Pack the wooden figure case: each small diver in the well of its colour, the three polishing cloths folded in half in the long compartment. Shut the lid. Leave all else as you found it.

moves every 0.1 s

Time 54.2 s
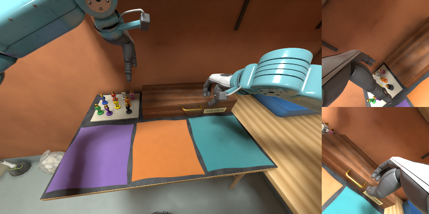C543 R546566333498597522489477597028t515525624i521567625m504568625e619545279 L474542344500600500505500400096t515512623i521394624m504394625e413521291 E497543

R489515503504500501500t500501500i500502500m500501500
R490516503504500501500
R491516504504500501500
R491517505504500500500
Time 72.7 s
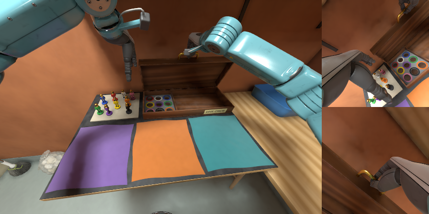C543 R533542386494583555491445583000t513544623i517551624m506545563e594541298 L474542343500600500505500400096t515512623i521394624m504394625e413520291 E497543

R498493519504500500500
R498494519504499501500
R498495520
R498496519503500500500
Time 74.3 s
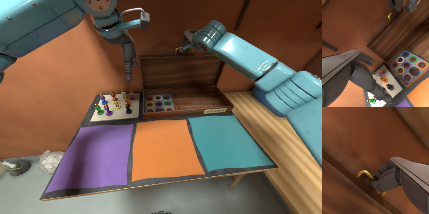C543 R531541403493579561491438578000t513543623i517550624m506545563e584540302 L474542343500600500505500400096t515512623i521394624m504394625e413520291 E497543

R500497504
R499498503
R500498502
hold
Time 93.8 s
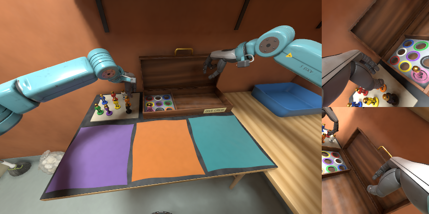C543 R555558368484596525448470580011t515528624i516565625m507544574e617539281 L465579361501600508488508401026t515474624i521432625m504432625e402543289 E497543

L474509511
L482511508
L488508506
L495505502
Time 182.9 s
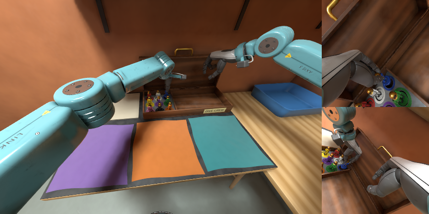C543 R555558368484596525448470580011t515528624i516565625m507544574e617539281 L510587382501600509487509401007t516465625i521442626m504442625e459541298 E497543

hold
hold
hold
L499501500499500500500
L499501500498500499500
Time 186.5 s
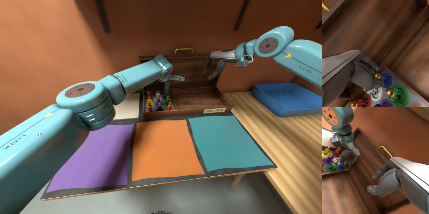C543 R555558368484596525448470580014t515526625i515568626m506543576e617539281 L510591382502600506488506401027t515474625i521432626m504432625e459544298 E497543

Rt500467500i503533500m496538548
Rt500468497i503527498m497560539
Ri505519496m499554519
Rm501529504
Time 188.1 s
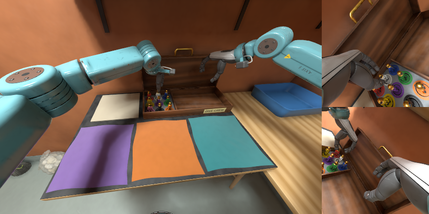C543 R554559367484596524449471581054t515512624i521580625m504581625e617539281 L497577371501600506480506402027t515474625i521432626m504432625e434535299 E497543

R474506482496509498500t501508500i500495500m500497500 L460500478499505500500e449497491
R466509477495511497500t500501500i500499500m500498500 L460500479498505500500t500503500i500497500m500497501e453499488
R463509475494512497500t500507500i500495500m500497500 L460500479498505500500t500508500i500492500m500491501e455501485
R462510475494512497500t499498500i500501500m500499500 L460501480499505501500t500511500i500489500m500489500e458501483
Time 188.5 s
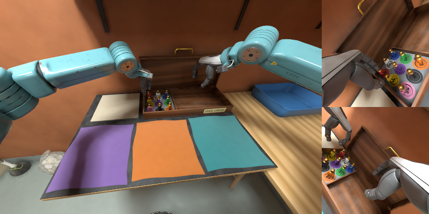C543 R542562358491598519460479589048t515516624i521578625m504580625e613536285 L481577362501600505473505404032t515477625i521429626m504429626e413534294 E497543

R462510477494511498500 L460501482499504501500
R461510479495511498500t500497500 L459501484498504501500
R460510480495511499500 L459501485498504500500
R459510481496511499500i500501500 L458501486499504500500
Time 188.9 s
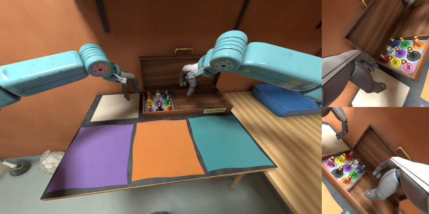C543 R526566349497599513475486596050t515514625i521579625m504579625e602534293 L463577355500600504467503406049t515485625i521421626m504421625e397536286 E497543

R458510483496511500500 L457501487499504500500
R458510483496510500500 L457501488498503500500e471501474
R458509484496510500500 L457501489498503500500e475501475
R459509485496510499500 L457501491499503501500e477500474
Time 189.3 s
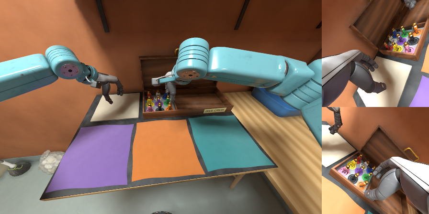C543 R508570341499600508490492599050t515514625i521579625m504579625e584533302 L446577349500600502462502407049t515485625i521421626m504421625e384537275 E497543

R458509485496509500500 L456501493499503501500
R457510486497509500500 L459501494499503500500
R457510487497509500500 L469501496499502500500
R457510488498508500500 L480501498
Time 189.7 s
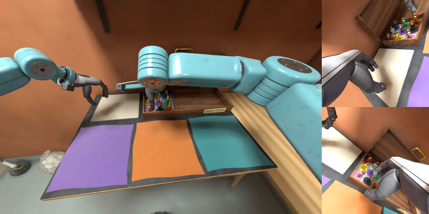C543 R491574336500600503503497600050t515514625i521579625m504579625e563533305 L429578347500600501458501409049t515485625i521421626m504421625e377538266 E497543

R457510489498508500500 L491501500
R460508491498507500500e454496494 L497500500499500500500
R469506494498505500500e465492493
R480503497500504501500e478495495
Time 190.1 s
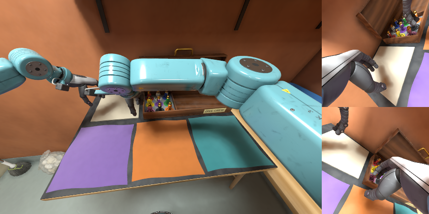C543 R475578332501600500513500599050t515514625i521579625m504579625e545532304 L427578347500600500458500409049t515485625i521421626m504421625e377538265 E497543

R491502499500502501500e490500498
Re497498499
hold
hold
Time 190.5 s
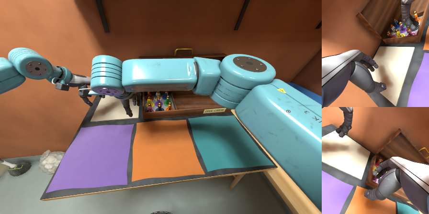C543 R472578332500600500515500599050t515514625i521579625m504579625e542531303 L427578347500600500458500409049t515485625i521421626m504421625e377538265 E497543

hold
R500500500
B499499502
B497494511
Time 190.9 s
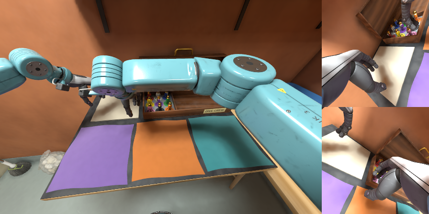C543 R472578331500600500515500599050t515514625i521579625m504579625e542531303 L427578347500600500458500409049t515485625i521421626m504421625e377538265 E497543

B493484526
B488475542
B485467555
B483462564
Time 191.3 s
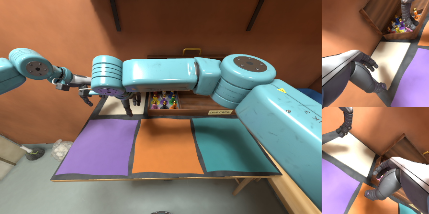C543 R472578331500600500515500599050t515514625i521579625m504579625e542531303 L427578347500600500458500409049t515485625i521421626m504421625e377538265 E497543

B482459568
B482460567
B484464562
B486469552
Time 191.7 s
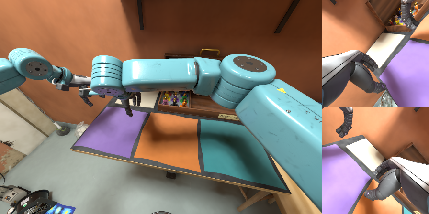C543 R472578332500600500515500599050t515514625i521579625m504579625e542531303 L427578347500600500458500409049t515485625i521421626m504421625e377538265 E497543

B489477539
B494486524
hold
hold
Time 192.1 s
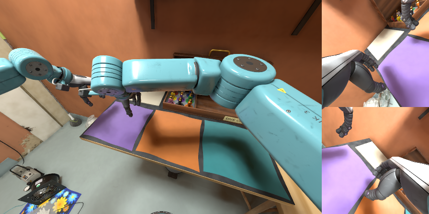C543 R472578331500600500515500599050t515514625i521579625m504579625e542531303 L427578347500600500458500409049t515485625i521421626m504421625e377538265 E497543

hold
hold
hold
hold
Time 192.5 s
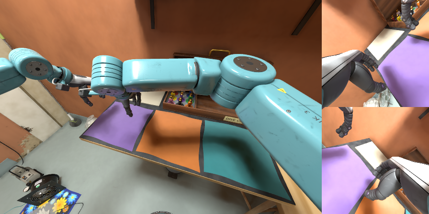C543 R472578331500600500515500599050t515514625i521579625m504579625e542531303 L427578347500600500458500409049t515485625i521421626m504421625e377538265 E497543

R500505500 L500505500
R500511500 L500511500
R500520500 L500520500
R500527500 L500526500
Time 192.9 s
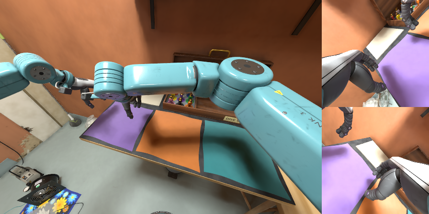C543 R472582331500600500515500599050t515514625i521579625m504579625e542533303 L427583347500600500458500409049t515485625i521421626m504421625e377540265 E497543

R500530500 L500530500
R499530500 L499530500
R499530501e498520500 L499530500
R500529500e499527500 L500528500
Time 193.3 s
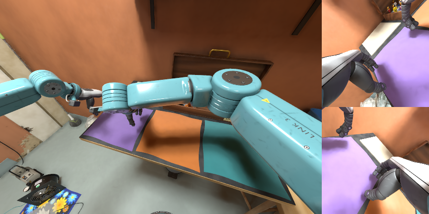C543 R472595332500600500515500599050t515514625i521579625m504579625e542540303 L427595347500600500458500409049t515485625i521421626m504421625e377545265 E497543

R500522500e500523500 L500522500
R500516500 L500516500
R500510500 L500510500
R500507500 L500508500
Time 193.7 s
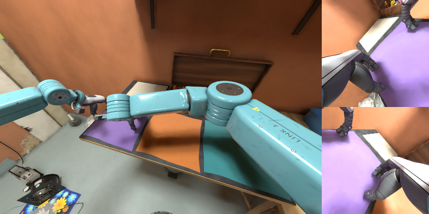C543 R472602331500600500515500599050t515514625i521579625m504579625e542547303 L427602346500600500458500409049t515485625i521421626m504421625e377547265 E497543

R500506500 L500506500
R500505500 L500504500
R500503500 L501503500
R500503500m500501500 L500503500
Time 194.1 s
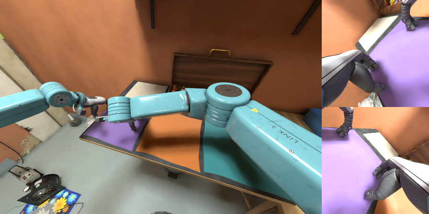C543 R472604332500600500515500599050t515514625i521579625m504579625e541548303 L427604347500600500458500409049t515485625i521421626m504421625e377548265 E497543

L500503500
Li500499499
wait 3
Rt500503500i500498500m500499500 Lt500497499i500501500m500501500
Rt500511499i500493500m500497500 Lt501490499i500506500m500503500
Rt501518497i500489498m500495499 Lt501483497i500510499m500505499
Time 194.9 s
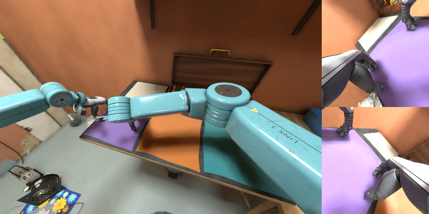C543 R472604332500600500515500599050t515514624i521579625m504579625e541548303 L427604347500600500458500409049t515485624i521421625m504421625e377548265 E497543

Rt501520497i500489498m500493499 Lt501483497i500511499m500506499
Rt501513498m500494499 Lt501490498i500507499m500507499
Rt500502500i500498500m500494500 Lt499512502i500493501m500499501
Rt499486502i500508502m500500501 Lt499513503i500493501m500500501
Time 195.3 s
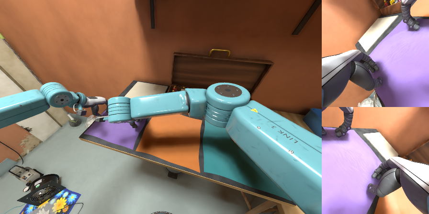C543 R472604332500600500515500599024t516532622i521567623m504575624e541548303 L427604347500600501458501409028t516470622i521431624m504425624e377548265 E497543

R500501499 Li500494501
Rm500501501 Lt500505501m501500501
Rt500493501 Lt500505501
Rt500498501i500501500m500498501 Lt500502501i500502501m500502501
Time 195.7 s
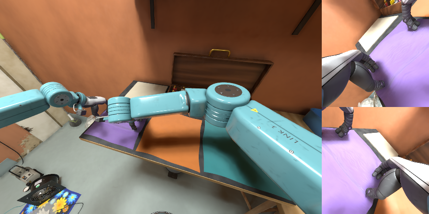C543 R472604332500600500515500599040t515520624i521574625m504575625e541548303 L427604347500600501458501409039t515479624i521425625m504425625e377548265 E497543

Rt500500501m500500501 Lt500497500i500501500m500501500
Rt500505500i500497500m500499500 Lt500493499i500504500m500502500
Rt500510498i500493499m500498499 Lt500491498i500505499m500503499
Rt501513498i500491499m500496499
Rt501520495i500488497m500493498 Lt501490498i500506499m500506499
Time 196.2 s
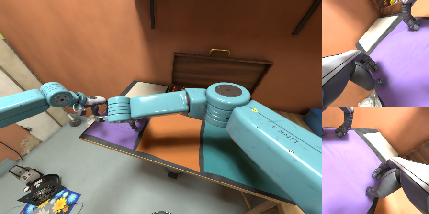C543 R472604332500600500515500599030t515527623i521568625m504574625e541548303 L427604347500600501458501409028t515471623i521430625m504425625e377548265 E497543

Rt501514497i500492498m500493499 Lt500507501i500499500m500504500
Rt501511497i500493498m500492499 Lt499507502i500500501m500505501
Rt499486504i500508503m500498502 Lt499504501i500499500m500501500
Rt499486504i500507503m500498501 Lt500491498i500506499m500503499
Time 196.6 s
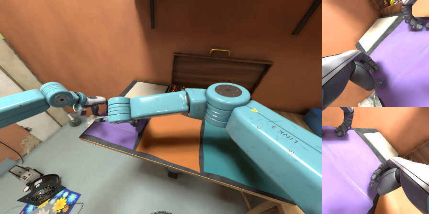C543 R472604332500600500515500599011t516539621i521561623m504569624e541548303 L427604347500600501458501409031t515475624i521430625m504427626e377548265 E497543

Lt500499500i500501500m500501500
Rm500498501 Lt501491498i500506499m500505499
Rt500497501 Lt502484495i499511497m500509498
Rt500500501i500499500m500499500 Lt503474490i499517494m500512497
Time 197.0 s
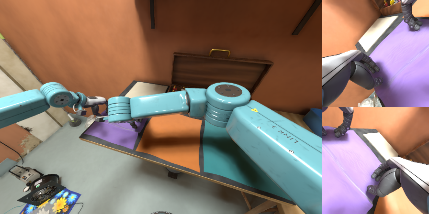C543 R472604332500600500515500599025t515528624i521567625m504568626e541548303 L427604347500600501458501409016t516465622i521437624m504430625e377548265 E497543

Rt500506499i500496499m500499499 Lt502479491i499515495m500511497
Rt501511497i500493498m500497498 Lt501490496i500508498
Rt501511497i500493498m500497499 Lt498519507i501491504m500496503
Rt501508498i500496499
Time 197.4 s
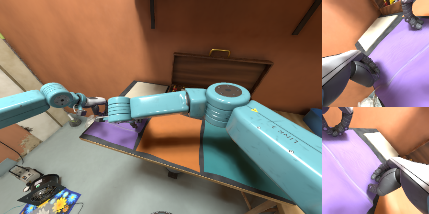C543 R472604331500600500515500599016t515533623i521562624m504566624e541548303 L427605347500600500458500409000t516453618i521444622m504440622e377548265 E497543

Rt501510497i500495499m500497500 Lt499515505i500492503m500497503
Rt501514495i500491497m500495499 Li500494502
R500501500t501512496i500493498 Lt500504501i500496501m500500501
Rt499488504i500507502m500502501 Lt500504501i500495501
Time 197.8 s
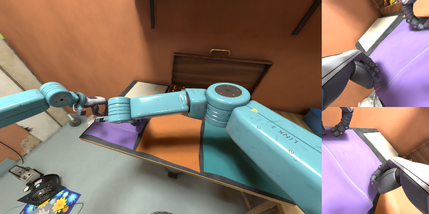C543 R472604332500600500515500599000t516546620i521555623m504562623e541548303 L427604347500600500458500409015t515468624i521438625m504437625e377548265 E497543

Rt499492503i500504502m500502501 Lt500499500i500499500
Rt499488504i500505502m500501502 Lt501493498i500504499m500502499
Rt499497501m500502501 Lt501486496i500509497m500504498
Rt500504499i500499500m500500501 Lt502484495i500511497m500505498
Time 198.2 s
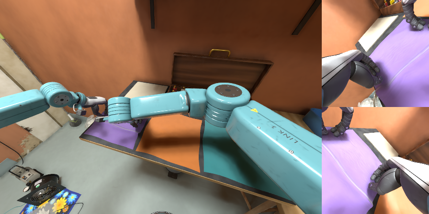C543 R472604331500600500515500599009t516537623i521559624m504562624e541548303 L427604347500600500458500409012t515465623i521438625m504438625e377548265 E497543

Rt501509498i500496499m500499500
Rt501507498i500497499 Lt499511504i500495503m500499502
Rt501512496i500493498m500496499 Lt499507504i500498502m500501502
Rt502519491i499487495m500493497 Li500499502m500502502
